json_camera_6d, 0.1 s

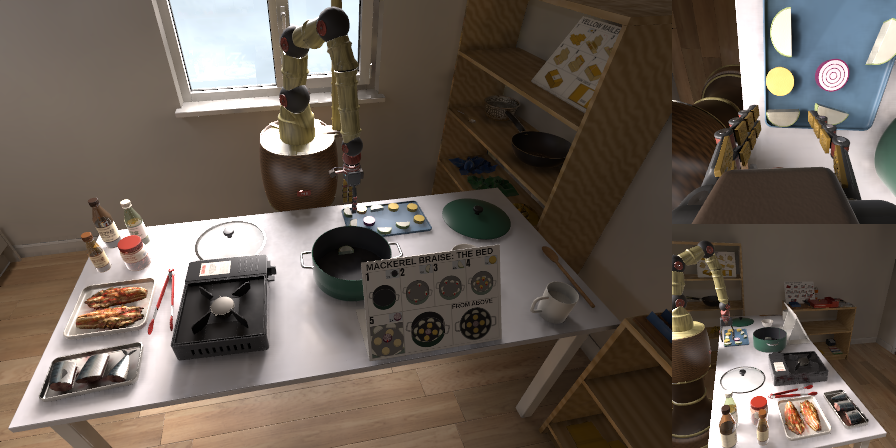R 64 -87 1627, 1 77 63, 27 61 -75, 77. Base. Camera 1022, -1 -77 -63
{"arm": {"position": [0.064, -0.087, 1.627], "rotation": [0.964, -0.173, 0.203, 0.266, 0.609, -0.747], "gripper": 0.077}, "base": [0.000, 0.000, 0.000]}

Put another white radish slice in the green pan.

{"arm": {"position": [0.065, -0.075, 1.639], "rotation": [0.966, -0.167, 0.198, 0.259, 0.607, -0.752], "gripper": 0.077}, "base": [0.000, 0.000, 0.000]}
